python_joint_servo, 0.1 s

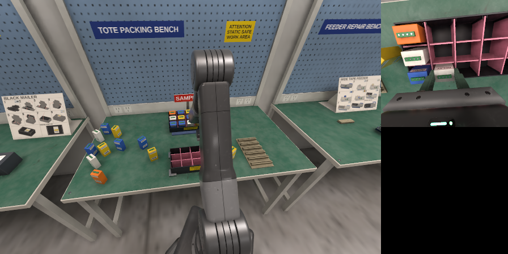R joints -30 44 93 0 43 0, 504 177 80, 0 0 -100, -50 87 0, 45. Torso joints 475. Base. Camera -89 33 727, 72 29 -63, 38 -93 0
arm.servo_j([-0.516, 0.766, 1.618, 0.002, 0.759, -0.006])
arm.gripper.move(0.045)
torso.move(0.475)
base.move(0.000, 0.000, 0.000)

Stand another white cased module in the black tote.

arm.servo_j([-0.516, 0.767, 1.618, 0.003, 0.757, -0.008])
arm.gripper.move(0.060)
